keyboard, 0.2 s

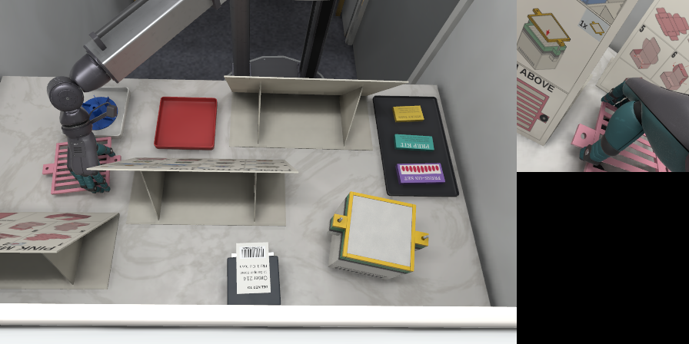R -378 857 365, 12 99 4, -2 4 -100, 84, tips 16 -5 123, 21 92 122, 4 95 123, -13 97 119, -27 89 104. Base. Camera 902, 2 92 40, 100 -3 0

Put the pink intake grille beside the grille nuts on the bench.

> f11 s1 l1 x15 thumb -1 -1 0 ring 0 -1 0
